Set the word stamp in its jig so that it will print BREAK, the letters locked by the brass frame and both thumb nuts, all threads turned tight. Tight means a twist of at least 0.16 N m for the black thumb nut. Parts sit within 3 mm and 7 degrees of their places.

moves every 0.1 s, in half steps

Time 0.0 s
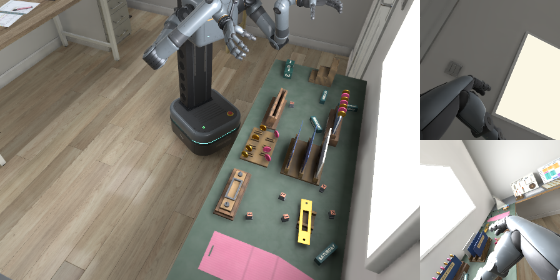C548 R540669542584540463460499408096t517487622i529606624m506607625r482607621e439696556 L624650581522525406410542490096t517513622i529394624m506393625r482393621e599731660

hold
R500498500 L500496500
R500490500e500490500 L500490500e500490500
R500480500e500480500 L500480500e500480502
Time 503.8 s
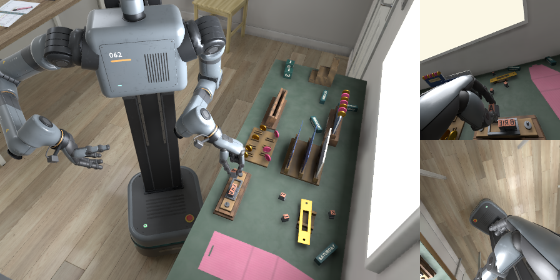C548 R411700414588540528456589511096t517487622i529606623m506607625r482607621e325659467 L522712412511594469401513503003t517468623i525441625m506455563r486458556e501691514

L484496483502506502500
L481498480500508500500
L481502480498508500500
L489504488
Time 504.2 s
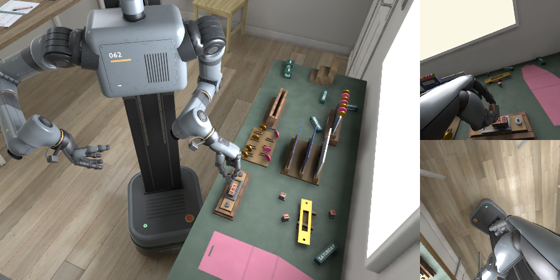C548 R411700414588540528456589511096t517487622i529606623m506607625r482607621e325659467 L518712407509594468401512508003t517468623i525441625m506455563r486458556e501693511

hold
hold
L500498500
B500500501
B500500512
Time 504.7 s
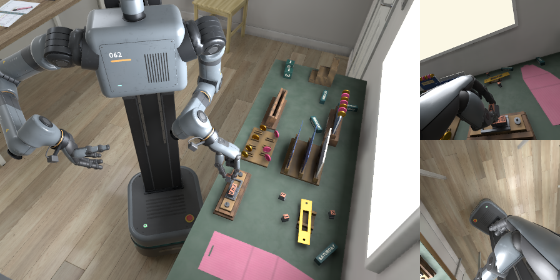C548 R411700414588540528456589511096t517487622i529606623m506607625r482607621e325659467 L518712407509594468401512508003t517468623i525441625m506455563r486458556e501693510

B500500529
R502500500 L502500502 B500500547
B500500553
L502502502 B500500547
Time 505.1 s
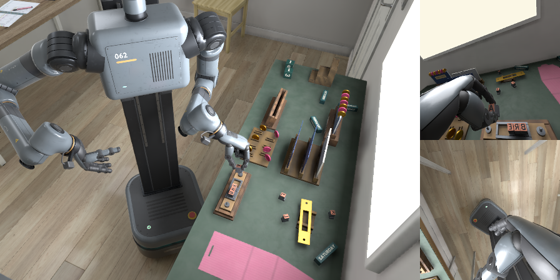C548 R422700410583540539455589505096t517487622i529606623m506607625r482607621e328659454 L528712419513594469401512494003t517468623i525441625m506455563r486458556e497693518

B500500532
hold
L498498498
hold
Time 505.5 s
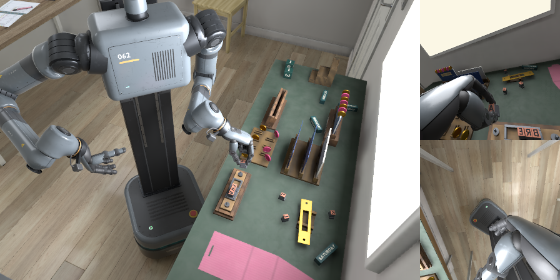C548 R424700410581540543455589504096t517487622i529606623m506607625r482607621e330659447 L530712422514594470401512490003t517468623i525441625m506455563r486458556e495693521

hold
L500500500
hold
hold
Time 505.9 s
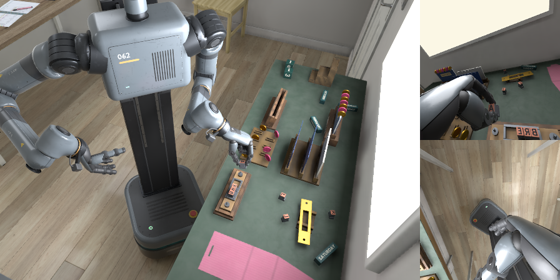C548 R424700410581540542455589504096t517487622i529606623m506607625r482607621e330659447 L530712422514594470401512491003t517468623i525441625m506455563r486458556e495693521

L507498511500496500500
L513496520502494500500
L516500525502492500500
L516502523500492498500
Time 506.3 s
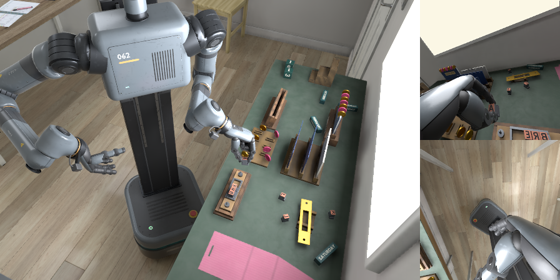C548 R424700410581540542455589504096t517487622i529606623m506607625r482607621e330659447 L533712426516594471402512486003t517468623i525441625m506455563r486458556e495692523

L509502514
hold
hold
hold
B500500495
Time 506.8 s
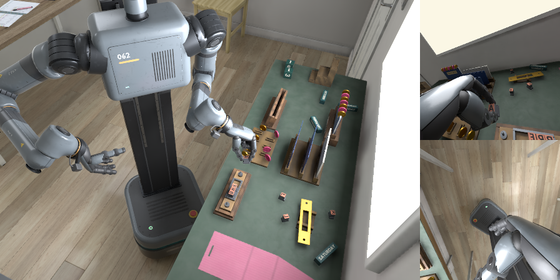C548 R424700410581540542455589504096t517487622i529606623m506607625r482607621e330659447 L534712427517594471402513485003t517468623i525441625m506455563r486458556e494691524

B500500480
B500500461
B500500449
R496500501 L498498498 B500500449
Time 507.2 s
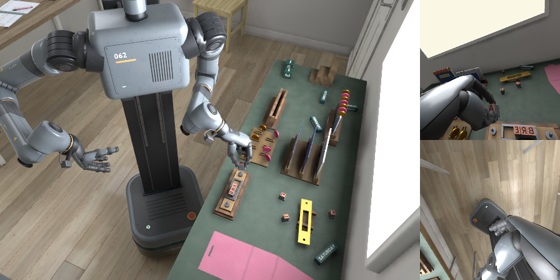C548 R417700412585540534455589508096t517487622i529606623m506607625r482607621e327659458 L528712418514594470401513495003t517468623i525441625m506455563r486458556e498691519

B500500460
B500500478
R504500499 L502502502
hold
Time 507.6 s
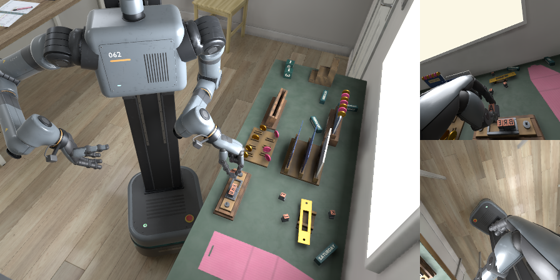C548 R411700414588540527456589512096t517487622i529606623m506607625r482607621e325659468 L521712411512594469401513503003t517468623i525441625m506455563r486458556e500691514

hold
hold
hold
hold
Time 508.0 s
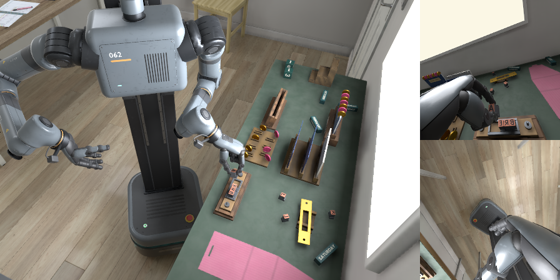C548 R411700414588540527456589511096t517487622i529606623m506607625r482607621e325659467 L522712412512594469401513502003t517468623i525441625m506455563r486458556e500691514

L500500498
L492498492500504502500e508504490
L484496483500506502500e516508482
L483498479500506500500e512508481
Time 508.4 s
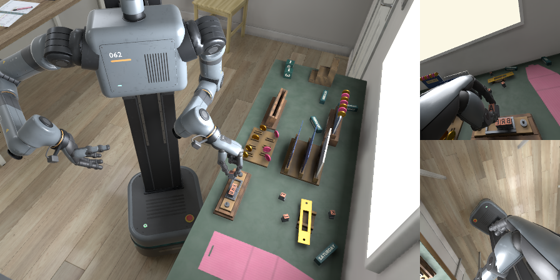C548 R411700414588540527456589511096t517487622i529606623m506607625r482607621e325659467 L520711410510594468401512505003t517468623i525441625m506455563r486458556e502692512

L483502479500508500500e505506485
L489504488e500504492
Le500502498
hold
hold
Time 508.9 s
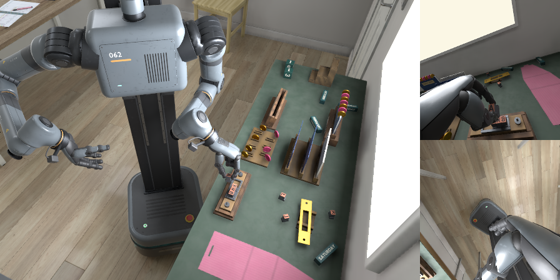C548 R411700414588540527456589511096t517487622i529606623m506607625r482607621e325659467 L518712407509594468401512508003t517468623i525441625m506455563r486458556e503693510

B500500505
B500500519
B500500538
R502500500 L502500502 B500500551
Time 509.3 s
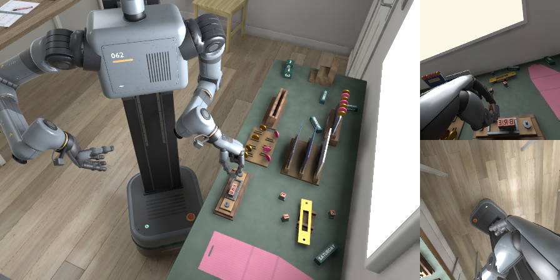C548 R416700412585540534455589508096t517487622i529606623m506607625r482607621e326659461 L523712413512594469401512501003t517468623i525441625m506455563r486458556e501693513

R504500499 L502500502 B500500552
B500500541
B500500521
hold
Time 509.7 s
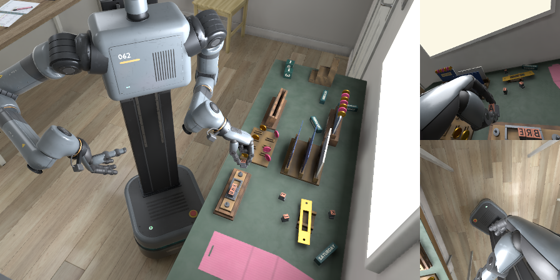C548 R425700410581540543455589503096t517487622i529606623m506607625r482607621e330659447 L531712423514594470401512490003t517468623i525441625m506455563r486458556e497693521

R496500501 L498498498
hold
hold
hold
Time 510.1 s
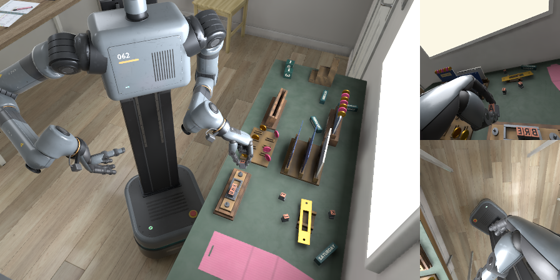C548 R424700410582540542455589504096t517487622i529606623m506607625r482607621e330659448 L530712422514594470401512491003t517468623i525441625m506455563r486458556e497693520

L500500500
Lt503484495
hold
hold
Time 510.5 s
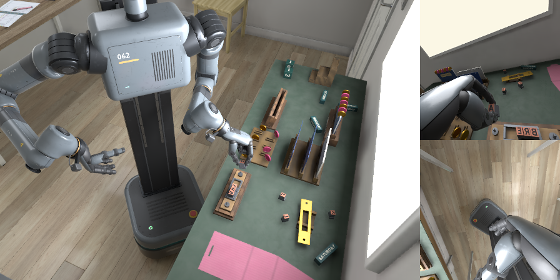C548 R424700410582540542455589504096t517487622i529606623m506607625r482607621e330659448 L530712422514594470401512491003t516468623i525441625m506455563r486458556e497693520

L502500502
L507498511500496500500
L513496520500494500500
L516500525500492500500
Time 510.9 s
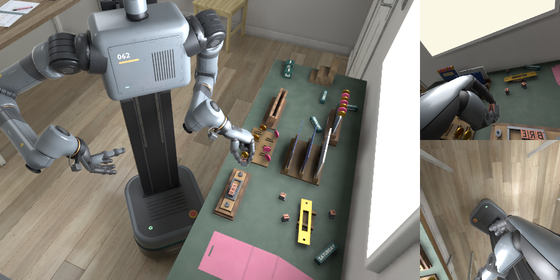C548 R424700410582540542455589504096t517487622i529606623m506607625r482607621e330659448 L532711425515594471401512488003t516468623i525441625m506455563r486458556e497692522

L516504525500492500500
L509502514
hold
hold
B500500498
